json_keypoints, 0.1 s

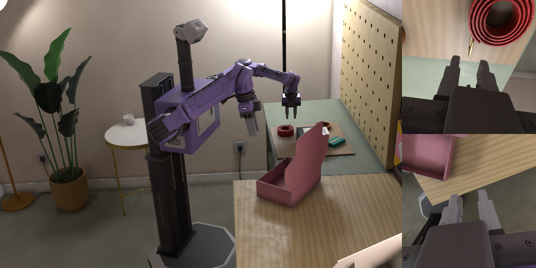R 479 -335 349, 18 2 -98, 18 -98 1, 28. L 418 419 87, -5 16 -99, -95 -30 0, 28. Base. Camera 996 -1786 1063, -41 81 -42, 91 41 -8
{"right": {"points": [457.1, -338.4, 466.6, 474.4, -311.8, 348.4, 483.0, -359.1, 348.8]}, "left": {"points": [424.3, 399.1, 205.6, 395.0, 411.4, 87.4, 440.9, 425.7, 87.2]}, "base": [0.0, 0.0, 0.000]}

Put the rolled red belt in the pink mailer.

{"right": {"points": [457.2, -338.7, 466.5, 474.5, -312.0, 348.3, 483.1, -359.3, 348.7]}, "left": {"points": [421.2, 402.4, 169.1, 392.1, 415.2, 51.0, 438.2, 428.7, 50.8]}}
